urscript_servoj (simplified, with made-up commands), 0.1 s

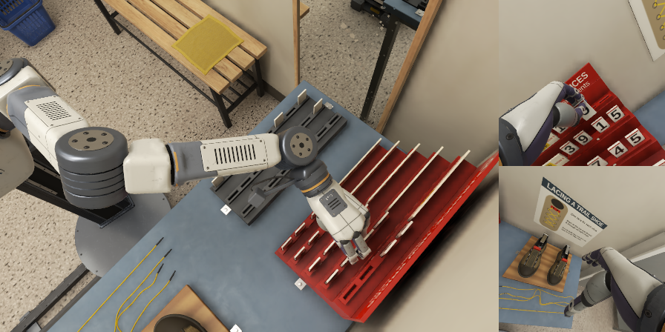R joints 125 18 -83 94 -91 96 -104, 498 6 506, 0 0 -100, 100 0 0, 96, tips 15 -12 123, 21 106 124, 4 106 125, -13 107 122, -28 104 102. L joints 108 11 120 73 -50 -62 -104, 669 577 260, 42 1 -91, -91 -4 -42, 0, tips 20 -60 115, 23 -73 127, 3 -69 128, -9 -33 67, -20 -33 62. Torso joints 722. Base. Camera 713 439 990, -37 10 -92, 55 82 -13
right: servoj([2.1867, 0.3187, -1.4498, 1.6454, -1.5899, 1.6834, -1.8172])
right: rq_move(0)
right: set_thumb([0.015, -0.012, 0.123])
right: set_index([0.021, 0.106, 0.124])
right: set_middle([0.004, 0.106, 0.125])
right: set_ring([-0.013, 0.107, 0.122])
right: set_little([-0.028, 0.104, 0.102])
left: servoj([1.8919, 0.1971, 2.0982, 1.2704, -0.8727, -1.0808, -1.8164])
left: rq_move(255)
left: set_thumb([0.020, -0.060, 0.115])
left: set_index([0.023, -0.073, 0.127])
left: set_middle([0.003, -0.069, 0.128])
left: set_ring([-0.009, -0.033, 0.067])
left: set_little([-0.020, -0.033, 0.062])
set_torso([0.722])
set_base([0.000, 0.000, 0.0000])

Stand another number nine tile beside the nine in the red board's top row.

right: servoj([2.1864, 0.3190, -1.4498, 1.6467, -1.5898, 1.6834, -1.8166])
left: servoj([1.8402, 0.2335, 2.1011, 1.1081, -0.8856, -1.0092, -1.7291])
left: set_thumb([0.021, -0.064, 0.113])
left: set_index([0.023, -0.070, 0.127])
left: set_middle([0.003, -0.067, 0.128])
left: set_ring([-0.010, -0.033, 0.067])
left: set_little([-0.019, -0.034, 0.063])
set_base([0.000, 0.000, 0.0003])
